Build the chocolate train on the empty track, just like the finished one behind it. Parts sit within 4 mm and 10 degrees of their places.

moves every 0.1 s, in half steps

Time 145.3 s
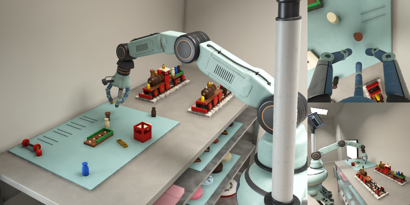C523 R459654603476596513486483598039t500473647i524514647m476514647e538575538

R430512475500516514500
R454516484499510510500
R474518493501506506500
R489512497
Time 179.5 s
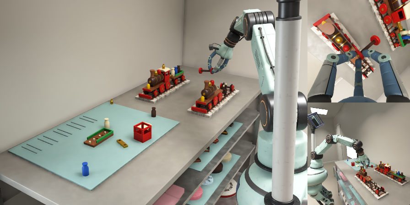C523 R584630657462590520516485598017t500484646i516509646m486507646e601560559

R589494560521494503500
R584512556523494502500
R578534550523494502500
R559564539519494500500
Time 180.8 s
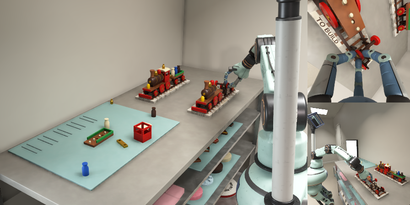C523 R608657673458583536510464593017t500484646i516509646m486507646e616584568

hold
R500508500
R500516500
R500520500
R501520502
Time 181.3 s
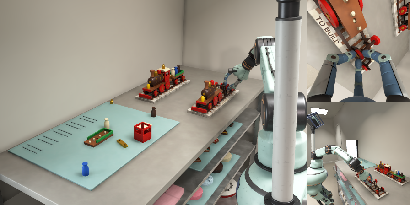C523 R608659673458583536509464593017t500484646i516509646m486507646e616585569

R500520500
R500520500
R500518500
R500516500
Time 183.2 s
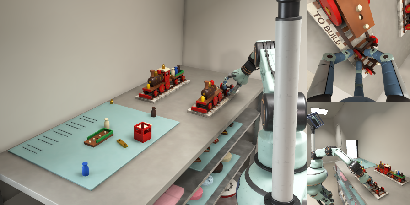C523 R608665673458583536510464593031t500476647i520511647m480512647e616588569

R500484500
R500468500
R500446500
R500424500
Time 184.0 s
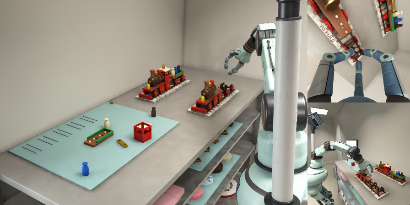C523 R607633673458583536510464593031t500476647i520512647m480512647e615576566

R467414478488500500500t500483500i515509500m485508500
R447434464484500501500t500482500i516509500m484509500
R430468452478500499500
R417494443475498497500
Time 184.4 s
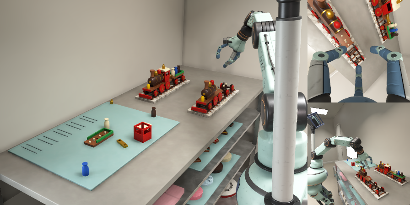C523 R595622664459588525510477597067t500458647i535520647m464520647e610568563

R414514441476496496500
R414522441478496495500
R415524440480496494500
R415524440481494493500
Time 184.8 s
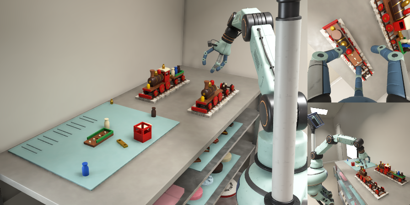C523 R576627650462592510507492599069t500457647i537521647m463521647e599560559

R414524438483494492500
R415524440485494491500
R415524440485492491500
R414524441486490490500
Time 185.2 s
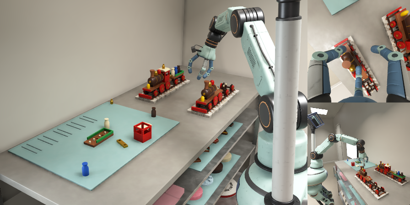C523 R557632636469595497501503600069t500457647i537521647m463521647e588555554

R414524441489490490500
R415522440489490490500
R414522438491488489500
R414524438494488490500
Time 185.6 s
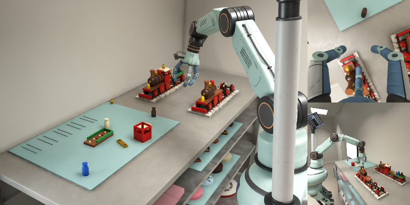C523 R538637623477597489493510599069t500457647i537521647m463521647e577554550

R413524439494488490500
R415524440494486490500
R415524440496486490500
R414522438499486491500
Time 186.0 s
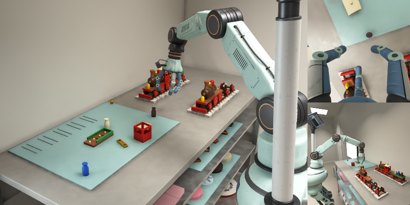C523 R520643609487598484484514598069t500457647i537521647m463521647e566555546

R414522438499486491500
R414524438500486493500
R415524440503486493500
R414524438505486492500
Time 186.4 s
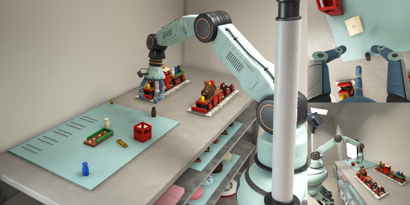C523 R501648596494599484475514596069t500457647i537521647m463521647e555557540

R413522436505488492500
R414522438504488495500
R417524439505486497500
R416524437508486497500
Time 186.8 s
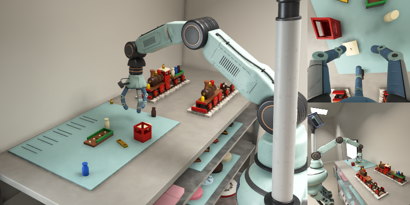C523 R483653582500599488466511593069t500457647i537521647m463521647e543562534

R416524437508488497500
R414522438509488499500
R417522439510488501500
R417522439511490503500
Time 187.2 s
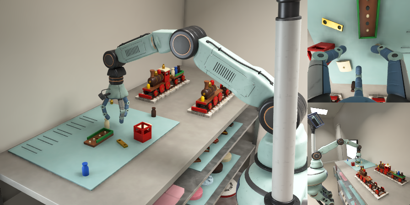C523 R464658568502600496458505590069t500457647i537521647m463521647e533568526

R427520444509492504500
R440518453507492503500
R460518470504494502500
R478520483504498502500
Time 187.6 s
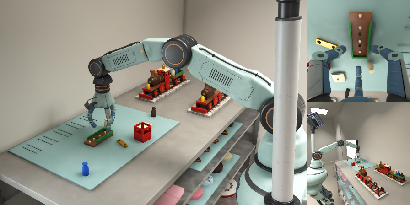C523 R452662560500600500453500588069t500457647i537521647m463521647e526574520

R490512495
hold
hold
hold
hold
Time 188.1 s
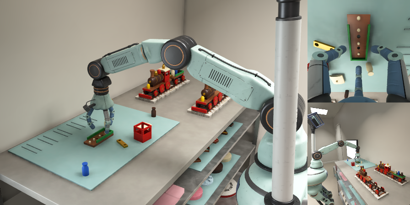C523 R451663559500600501453499588069t500457647i537521647m463521647e525575520

R500508500498500501500
R500516500
R501524502
R498526501t500505500i495497500m505498500
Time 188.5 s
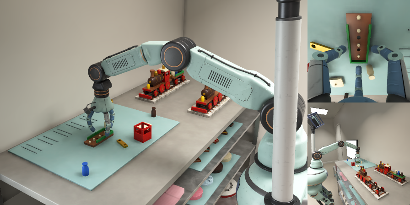C523 R452667559499600501453499588069t500457647i537521647m463521647e525577520

R498524501
R500518500t500506500i495497500m505497500
R500510500t500500499i499500500m501499500
Rt500504499i495497499m504497499
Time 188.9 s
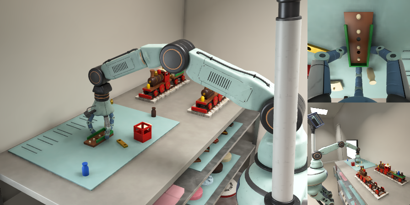C523 R451670559499600500453499588062t500461647i533520647m466520647e524579521

Rt500507498i491494497m509495498
Rt500510498i488492496m512493497
Rm511494497
hold
R500498500i489492497
R503488501
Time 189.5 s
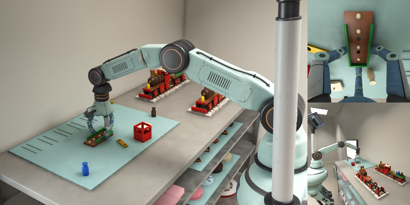C523 R451670559499600500453499588059t500462646i532519647m468518646e524579521

R507474503497500499500
R521462515496498498500
R542460530497498495500
R562464544496500493500
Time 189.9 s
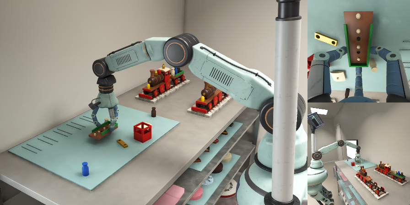C523 R458662564502600498453502588058t500462646i532519647m468518646e527574522

R575468552495500492500
R581472558495500492500
R584472559493500493500
R584472559494500494500
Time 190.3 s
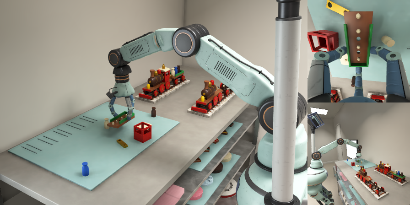C523 R476656576507600494453509588058t500462646i532519647m468518646e535567529

R584470559494500494500
R583472557494502494500
R581472555495502496500
R583470557496502498500i490491497
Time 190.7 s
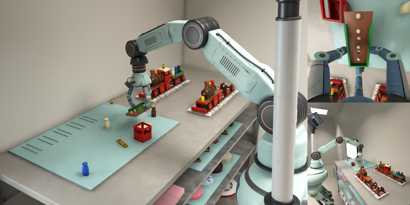C523 R494650589510599490454513588058t500462646i532519647m468518646e544562535

R583472557496502498500
R583472557496502498500
R584470559497502499500
R581472558498502501500
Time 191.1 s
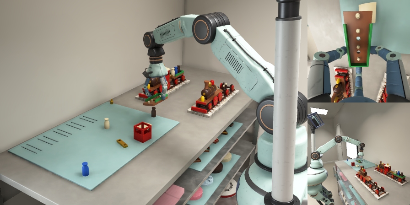C523 R513644602510599487456516588058t500462646i533518647m469519646e553558540

R583472557498502501500
R583472557498502501500
R581472555499502503500
R583470557
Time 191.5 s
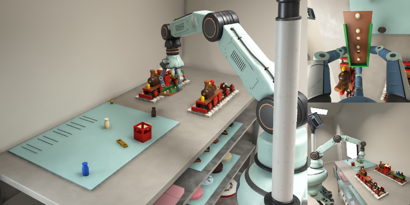C523 R531637614508599486457516589058t500462646i533518647m469519646e563557546

R584470559502502503500
R583472557502502503500
R581472555504500502500
R583472557507500503500
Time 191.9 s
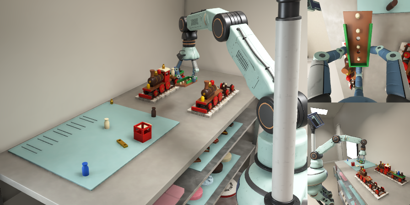C523 R550631627505599488457513589058t500462646i533518647m469519646e572559552

R581470555508500505500
R583470554508500505500
R584472556509498504500
R579472555509498504500
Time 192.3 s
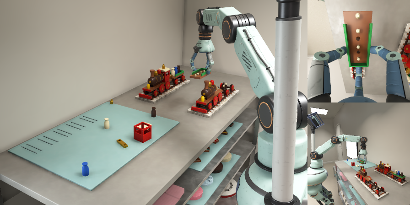C523 R568625639502600494456506590058t500462646i533518647m469519646e582561557

R573476549510498501500
R560494540510498501500
R544512529508498502500i489492497m508494498
R522524517
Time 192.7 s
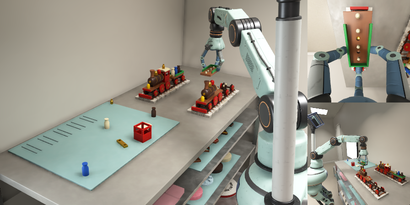C523 R580624647500600501455500589058t500462646i533518647m469518646e589565561

R506528506
R501518502
hold
hold
hold
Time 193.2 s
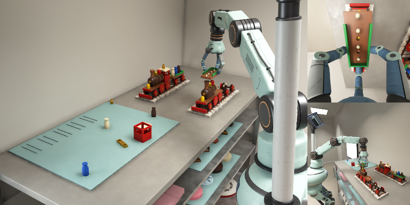C523 R580628648500600501454500589058t500462646i533518647m469518646e589566561

hold
B500497500
B500492500
B500487500
B500483500
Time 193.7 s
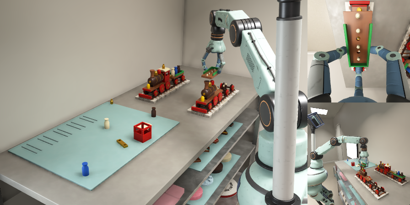C523 R581628650501600501454499589058t500462646i533518647m469518646e591566563

B501478500
B501474500
B500471500
B500468500
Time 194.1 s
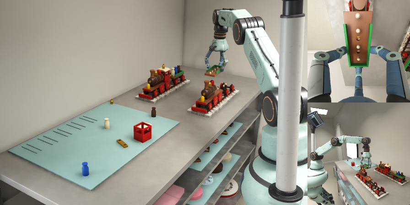C523 R587628660501600501454500589058t500462646i533518647m469518646e596566573

B501465500
B501464500
B500464500
B500465500
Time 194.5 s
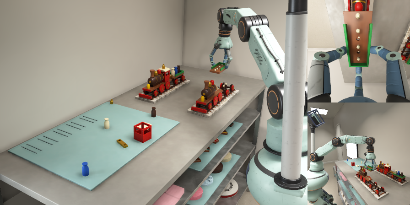C523 R595628673500600501454500589058t500462646i533518647m469518646e605566586

R501498497 B501465499
B501466499
B500469500
B500472500
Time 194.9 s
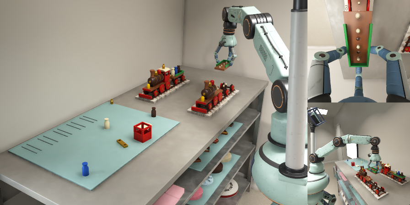C523 R604628686500600501455500589058t500462646i533518647m469518646e613566599

Rt501510498i488492496m507494498 B500476500
B501480500
B501484500
B500488500
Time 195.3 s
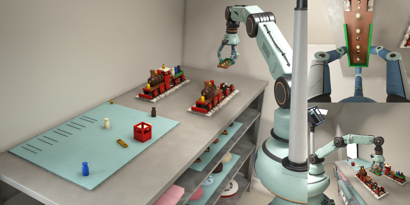C523 R609628694500600501455500589058t500462647i532518646m468518646e618566607

B500494500
hold
hold
hold
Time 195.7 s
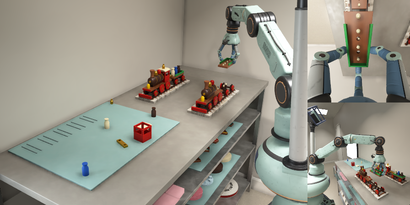C523 R609628694500600501455500589058t500462647i532518646m468518646e618566608

hold
hold
hold
hold
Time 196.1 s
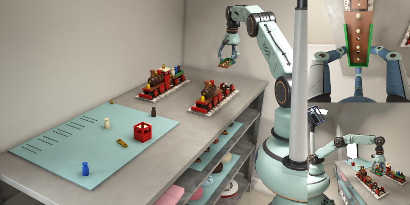C523 R609628695500600501455500589058t500462647i532518646m468518646e618566608

R498510501497500499500i489491496m507496498
R499524503496500498500
R499540503
R498552501
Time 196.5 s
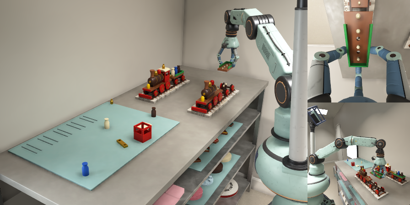C523 R609634695502600499455502589059t500462647i532518646m468518646e618569609

R500560500
R500562500
R500560500
R500556500
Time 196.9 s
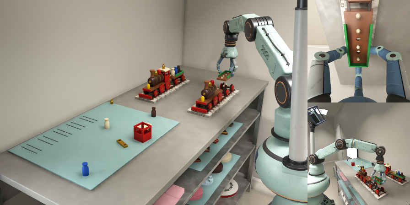C523 R609648695502600499454502589059t500462647i532518646m468518646e617571610

R500546500
R501530502
R502514499
Ri490491497
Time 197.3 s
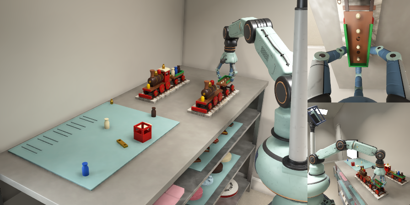C523 R609654695501600499454502589059t500462647i532518646m468518646e617573611

hold
hold
hold
R498510501498500501500
R498520501
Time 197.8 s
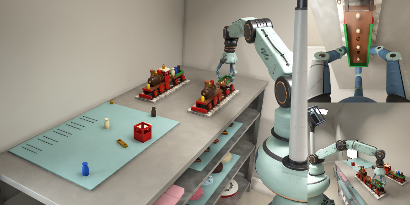C523 R609654695501600499454502589059t500462647i532518646m468518646e617574611

R500524500
R500520500500502500500
R500512500
hold
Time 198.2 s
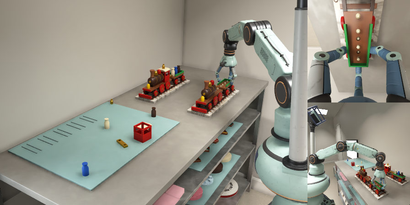C523 R609659695501600498455502589059t500462647i532518646m468518646e617576612

hold
hold
Ri490490496m507497498
hold
hold
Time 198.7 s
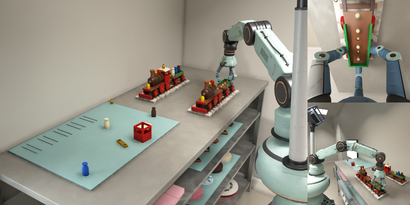C523 R609659695501600498455502589059t500462647i533517646m468518646e617576612

Rt500505499i495495499m503498500
Rt500499500i499500500m500499500
Rt500498500i502501500m498501500
Rt500496500i503502500m496502500
Ri503502500
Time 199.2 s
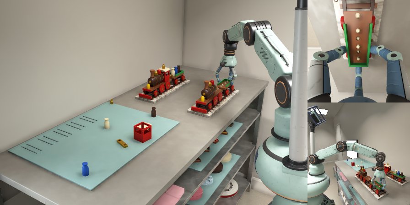C523 R609659695501600498455502589063t500459647i535519647m466519646e617576612

Rt500497500
Rt500499500i502502500m498501500
Rm498501500
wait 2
R500488500
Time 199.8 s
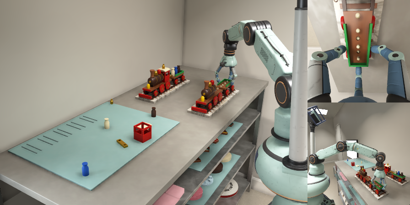C523 R609659695501600498455502589070t500457647i537521647m463521646e617576612

R500476500
R500472500
R500476500
R500484500
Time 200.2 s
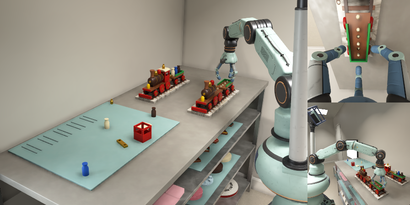C523 R609653695501600498455502589070t500457647i537521647m463521646e617574612

hold
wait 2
Rt500498501i502501501m498501501
Rt500489503i510506503m490506503
Rt500475503i522513503m478513503
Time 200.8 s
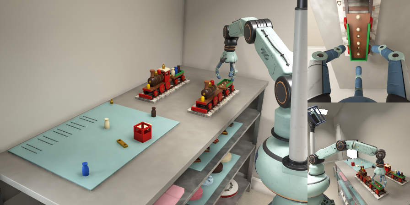C523 R609653695501600498455502589077t500453648i540523648m460523648e617574611

Rt500470500i528517500m472516500
Rt500474497i524514497m476514497
Rt500484497
Rt500492498
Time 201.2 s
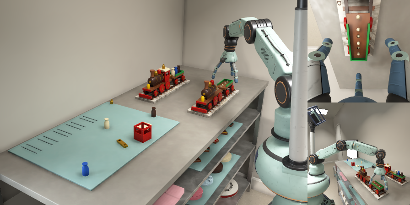C523 R609653695501600498455502589142t500420647i569540648m431539647e617574611

hold
hold
R500486500
R500468500t500501500
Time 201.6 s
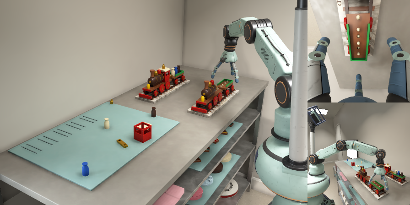C523 R609652695501600498455502589142t500417647i570541647m430541647e617573611

R496446498
R492428491497500499500t500506500i495497500m505497500
R479422478493498497500t500512500i490494500m511494500
R464426461491498496500t500512500i490494500
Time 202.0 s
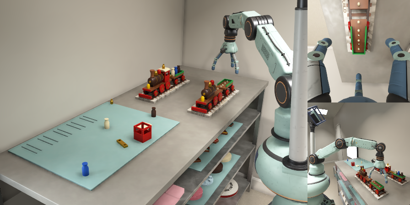C523 R607637693502600496455504589135t500424647i565538647m435537647e616569609

R447446441488498496500t500509500i491495500m510495500
R436472427485498495500t500506500i491495500m510494500
R431494423487498494500t500505500i491495500m510494500
R429506419487496494500t500505500i491495500m510494500
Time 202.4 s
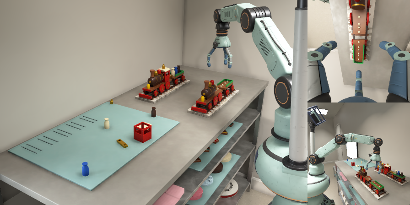C523 R594630678506599488454514588109t500435647i554531647m447530647e609559601

R430510421490494495500t500507500i491495500m510494500
R430510421491494494500t500508500i491495500m510494500
R430510421492492495500t500508499i491494499m510494498
R430510421494490494500t500508500i490494498m510494494
